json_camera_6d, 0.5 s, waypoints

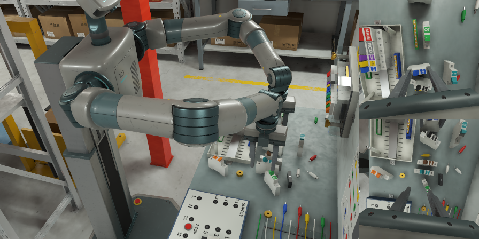R 285 154 1186, 9 79 61, 94 14 -32, 58. L 377 53 1388, 9 79 60, 97 6 -22, 58. Base. Camera 977, -9 -79 -61
{"right": {"position": [0.285, 0.154, 1.186], "rotation": [0.338, -0.603, 0.723, 0.937, 0.142, -0.320], "gripper": 0.058}, "left": {"position": [0.377, 0.053, 1.388], "rotation": [0.210, -0.608, 0.766, 0.974, 0.061, -0.218], "gripper": 0.058}, "base": [0.000, 0.000, 0.000]}

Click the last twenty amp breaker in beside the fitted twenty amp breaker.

{"right": {"position": [0.285, 0.154, 1.186], "rotation": [0.338, -0.602, 0.723, 0.937, 0.142, -0.320], "gripper": 0.058}, "left": {"position": [0.377, 0.053, 1.388], "rotation": [0.210, -0.607, 0.767, 0.973, 0.055, -0.223], "gripper": 0.031}, "base": [0.000, 0.000, 0.000]}
